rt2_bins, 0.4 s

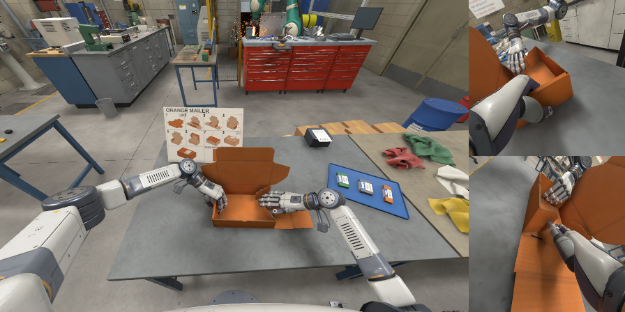R 429 -221 800, 5 13 -99, 38 91 14, 30, tips 56 104 74, 27 144 96, 5 154 102, -17 145 97, -39 123 86. L 447 60 820, -34 -9 -94, 21 96 -17, 4, tips 15 -39 124, 21 -58 126, 5 -57 125, -12 -55 120, -27 -54 109. Base. Head -2 45. Camera 130 -4 1459, 71 -3 -70, -4 -100 0

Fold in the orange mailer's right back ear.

0 129 122 129 127 128 128 175 128 128 128 128 128 128 128 128 128 127 128 129 128 128 128 128 128 128 128 128 128 255 128 128 128 128 128 128 128 128 128 128 128 128 128 128 128 128 128 128 128 128
